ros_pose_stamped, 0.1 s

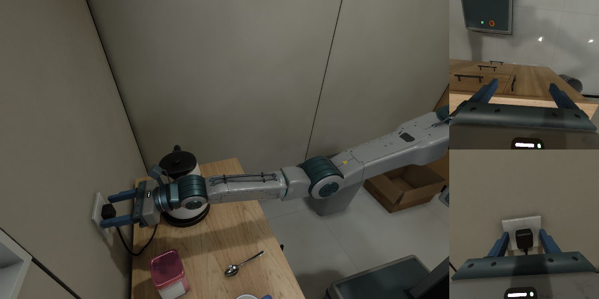R 1035 -299 230, 99 -11 -12, -11 -99 0, 64. L 450 379 152, 0 0 -100, 0 100 0, 110. Camera 835 126 701, -18 -76 -63, -96 26 -4
right_pose: {position: {x: 1.0348, y: -0.2994, z: 0.2299}, orientation: {x: 0.747, y: -0.043, z: 0.662, w: 0.038}}
right_gripper: {position: 0.0644}
left_pose: {position: {x: 0.4503, y: 0.3789, z: 0.1521}, orientation: {x: 0.000, y: -1.000, z: 0.000, w: 0.001}}
left_gripper: {position: 0.1100}

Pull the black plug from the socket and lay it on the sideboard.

right_pose: {position: {x: 1.0365, y: -0.2987, z: 0.2296}, orientation: {x: 0.748, y: -0.040, z: 0.662, w: 0.036}}
left_pose: {position: {x: 0.4503, y: 0.3789, z: 0.1521}, orientation: {x: 0.000, y: -1.000, z: 0.000, w: 0.000}}
